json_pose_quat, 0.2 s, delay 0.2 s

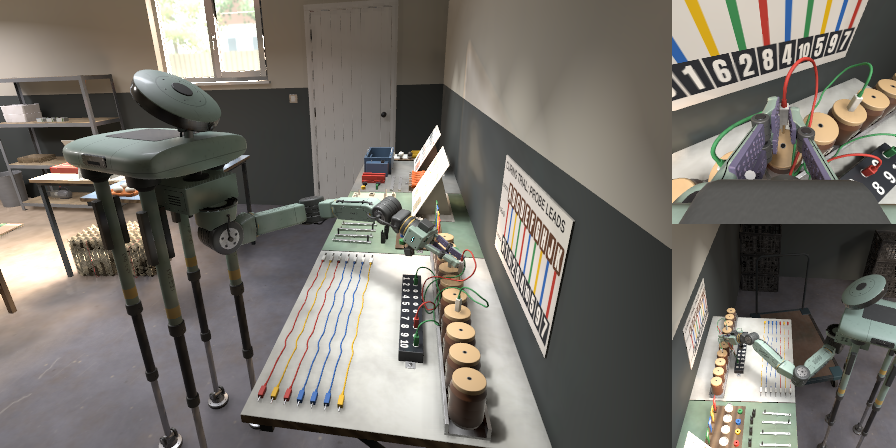R 911 205 992, 90 -16 -40, -17 -99 1, 11. Base. Camera 1137 -781 1501, -49 79 -38, 86 51 -3
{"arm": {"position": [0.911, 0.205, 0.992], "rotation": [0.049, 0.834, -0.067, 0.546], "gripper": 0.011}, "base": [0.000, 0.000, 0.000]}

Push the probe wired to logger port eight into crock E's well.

{"arm": {"position": [0.898, 0.207, 0.996], "rotation": [0.048, 0.833, -0.068, 0.547], "gripper": 0.000}}
